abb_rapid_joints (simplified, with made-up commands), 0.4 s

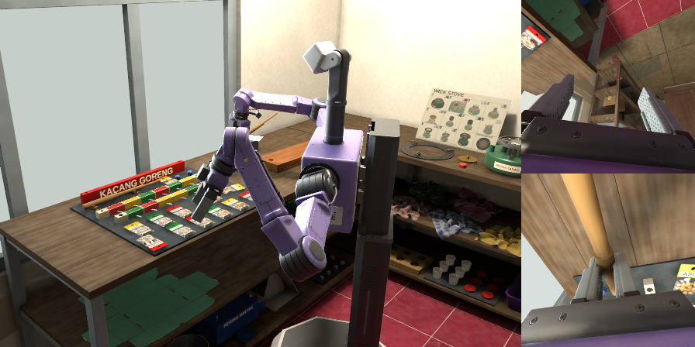R joints 128 76 60 93 58 104 109, 524 -479 909, 20 -9 -98, -79 58 -21, 21. L joints 156 106 71 132 -33 -150 105, 358 442 1033, 47 17 -87, -34 94 0, 94. Torso joints 612. Base. Camera -86 1584 1621, 22 -90 -37, -97 -24 1
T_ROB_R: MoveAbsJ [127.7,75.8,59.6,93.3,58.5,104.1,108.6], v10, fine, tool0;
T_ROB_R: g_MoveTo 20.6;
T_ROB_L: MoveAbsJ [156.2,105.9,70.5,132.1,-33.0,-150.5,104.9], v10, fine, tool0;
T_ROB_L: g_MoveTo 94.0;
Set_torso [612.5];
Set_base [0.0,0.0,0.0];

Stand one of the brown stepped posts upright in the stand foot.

T_ROB_R: MoveAbsJ [127.7,75.6,59.6,93.3,58.3,104.3,108.7], v400, fine, tool0;
T_ROB_R: g_MoveTo 0.0;
T_ROB_L: MoveAbsJ [156.4,106.1,70.2,131.9,-33.3,-150.3,104.5], v200, fine, tool0;
Set_base [-39.9,3.2,-9.4];
